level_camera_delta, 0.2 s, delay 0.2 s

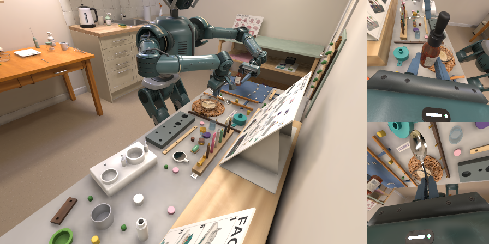R 183 434 852, 5 91 42, -70 33 -64, 7. L 335 428 1009, -67 48 -58, -65 2 76, 35. Base. Camera 605, 2 59 81, 100 -4 0

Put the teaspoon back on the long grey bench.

R530502478460457494494 L500500500500500500465 B500500500
